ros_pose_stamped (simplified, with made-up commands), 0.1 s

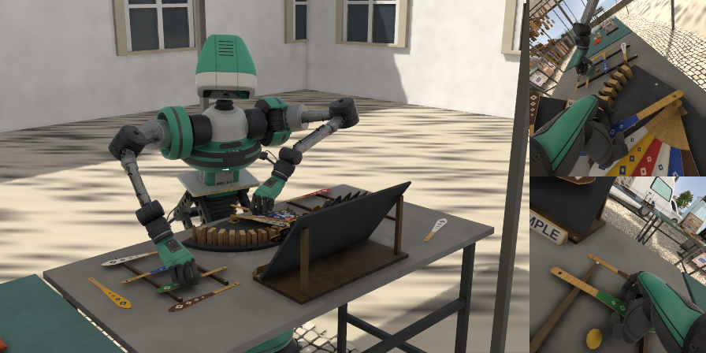R 664 -389 7, -2 15 -99, 98 22 1, 17, tips 17 24 107, 17 70 108, 6 43 74, -10 40 66, -22 39 59. L 417 -33 66, -13 -6 -99, -38 92 -1, 8, tips 18 -30 107, 18 -62 108, 6 -44 68, -10 -41 61, -22 -40 55. Base. Camera 2121 -895 757, -85 44 -28, 46 89 -1
right_pose: {position: {x: 0.6643, y: -0.3888, z: 0.0065}, orientation: {x: -0.622, y: -0.779, z: -0.050, w: 0.054}}
right_gripper: {position: 0.0170}
right_thumb: {thumb_x: 0.0166, thumb_y: 0.0245, thumb_z: 0.1066}
right_index: {index_x: 0.0169, index_y: 0.0698, index_z: 0.1078}
right_middle: {middle_x: 0.0063, middle_y: 0.0432, middle_z: 0.0744}
right_ring: {ring_x: -0.0100, ring_y: 0.0399, ring_z: 0.0657}
right_little: {little_x: -0.0215, little_y: 0.0393, little_z: 0.0593}
left_pose: {position: {x: 0.4174, y: -0.0333, z: 0.0659}, orientation: {x: 0.195, y: -0.978, z: 0.019, w: 0.069}}
left_gripper: {position: 0.0082}
left_thumb: {thumb_x: 0.0179, thumb_y: -0.0298, thumb_z: 0.1065}
left_index: {index_x: 0.0178, index_y: -0.0618, index_z: 0.1081}
left_middle: {middle_x: 0.0063, middle_y: -0.0442, middle_z: 0.0683}
left_ring: {ring_x: -0.0096, ring_y: -0.0409, ring_z: 0.0608}
left_little: {little_x: -0.0215, little_y: -0.0403, little_z: 0.0553}
base: {forward: 0.0000, left: 0.0000, turn_left: 0.000}

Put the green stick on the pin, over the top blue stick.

right_gripper: {position: 0.0172}
right_thumb: {thumb_x: 0.0171, thumb_y: 0.0244, thumb_z: 0.1067}
right_index: {index_x: 0.0168, index_y: 0.0700, index_z: 0.1078}
right_middle: {middle_x: 0.0063, middle_y: 0.0432, middle_z: 0.0741}
right_ring: {ring_x: -0.0100, ring_y: 0.0398, ring_z: 0.0657}
right_little: {little_x: -0.0207, little_y: 0.0391, little_z: 0.0586}
left_pose: {position: {x: 0.4170, y: -0.0355, z: 0.0645}, orientation: {x: 0.195, y: -0.978, z: 0.019, w: 0.069}}
left_gripper: {position: 0.0049}
left_thumb: {thumb_x: 0.0175, thumb_y: -0.0318, thumb_z: 0.1049}
left_index: {index_x: 0.0183, index_y: -0.0580, index_z: 0.1067}
left_middle: {middle_x: 0.0063, middle_y: -0.0442, middle_z: 0.0682}
left_ring: {ring_x: -0.0097, ring_y: -0.0404, ring_z: 0.0611}
left_little: {little_x: -0.0213, little_y: -0.0403, little_z: 0.0553}
